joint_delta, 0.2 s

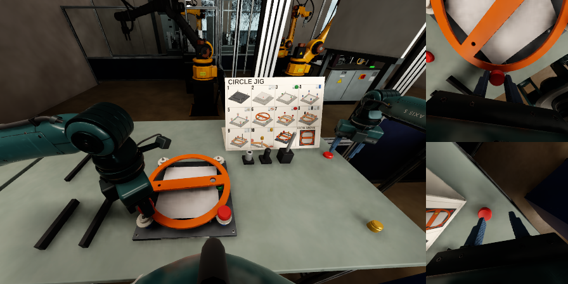R joints 99 57 -107 57 -81 85 -151, 533 -504 892, 0 -1 -100, -50 -87 1, 51. L joints 89 49 -76 138 100 -100 40, 287 158 946, 0 0 -100, -77 -64 0, 33. Torso joints 323. Base. Head 0 38. Camera 115 0 1264, 79 0 -61, 0 -100 0

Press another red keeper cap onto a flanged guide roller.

R499500500498500499499500 L500499500499500499499467 B495499526
